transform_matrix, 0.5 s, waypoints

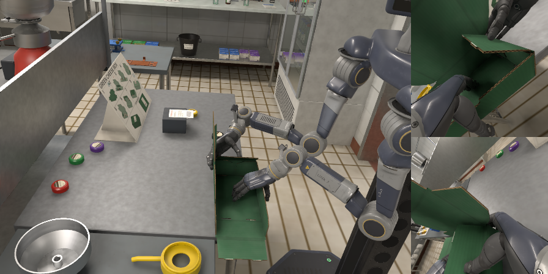R 504 -92 87, -16 95 -25, 93 7 -35, 96, tips 16 -9 123, 21 105 124, 4 105 125, -12 107 122, -28 103 103. L 404 26 16, 1 0 -100, -100 8 -2, 96, tips 16 9 123, 21 -105 124, 4 -105 125, -13 -107 122, -28 -104 102. Base. Camera 588 967 840, 0 -85 -53, -100 -3 6
right matrix: 0.316 0.935 -0.162 0.504 0.294 0.066 0.954 -0.092 0.902 -0.349 -0.254 0.087; gripper: 0.096; thumb: 0.016 -0.009 0.123; index: 0.021 0.105 0.124; middle: 0.004 0.105 0.125; ring: -0.012 0.107 0.122; little: -0.028 0.103 0.103
left matrix: -0.081 -0.997 0.015 0.404 -0.997 0.081 -0.002 0.026 0.001 -0.015 -1.000 0.016; gripper: 0.096; thumb: 0.016 0.009 0.123; index: 0.021 -0.105 0.124; middle: 0.004 -0.105 0.125; ring: -0.013 -0.107 0.122; little: -0.028 -0.104 0.102
base: 0.000 0.000 0.000

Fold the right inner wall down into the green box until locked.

right matrix: 0.181 0.983 -0.029 0.497 0.315 -0.030 0.949 -0.086 0.932 -0.181 -0.315 0.065; thumb: 0.014 -0.008 0.123; index: 0.021 0.106 0.124; middle: 0.004 0.105 0.126; ring: -0.013 0.106 0.122; little: -0.028 0.105 0.103
left matrix: -0.086 -0.995 -0.046 0.400 -0.996 0.086 -0.007 0.026 0.010 0.045 -0.999 0.002; gripper: 0.085; thumb: 0.016 0.008 0.123; index: 0.021 -0.106 0.124; middle: 0.006 -0.097 0.129
